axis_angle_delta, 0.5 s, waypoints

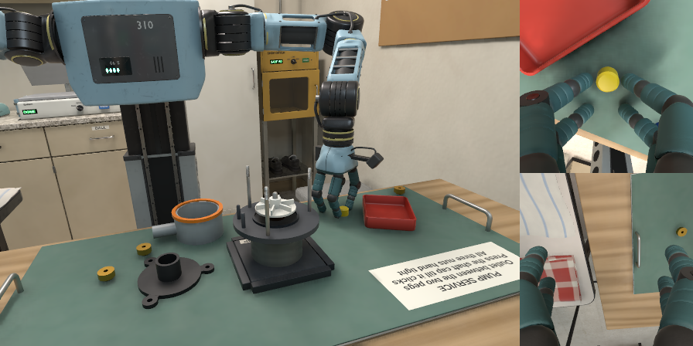R 470 -234 243, 0 0 -100, 0 100 0, 112, tips 19 -66 131, 19 66 131, -19 66 131, -19 -66 131. L 360 400 21, 0 0 -100, 60 -80 0, 26, tips 18 22 131, 19 -21 131, -19 -21 131, -19 21 131. Base. Camera 966 146 322, -93 15 -33, 17 98 -4

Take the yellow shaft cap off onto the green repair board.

right position: 0.0 0.0 0.0
left position: 0.4 -0.5 2.9; gripper: 3.0; thumb: 0.0 0.0 0.0; index: 0.0 0.0 0.0; middle: 0.0 0.0 0.0; ring: 0.0 -0.2 -0.1
base: 0.0 0.0 0.0
